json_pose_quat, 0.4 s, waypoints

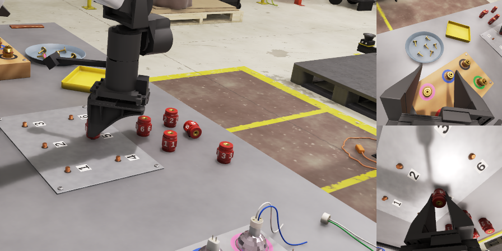R 386 -157 25, 0 1 -100, 54 84 0, 27. L 315 352 109, 64 -45 -62, -57 -82 2, 75. Camera 60 -1019 454, 48 78 -40, 87 -47 12
{"right": {"position": [0.386, -0.157, 0.025], "rotation": [0.002, -0.281, -0.960, -0.003], "gripper": 0.027}, "left": {"position": [0.315, 0.352, 0.109], "rotation": [0.136, 0.861, -0.264, 0.413], "gripper": 0.075}}

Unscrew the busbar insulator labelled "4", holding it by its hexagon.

{"right": {"rotation": [0.001, 0.159, -0.987, -0.003], "gripper": 0.022}}
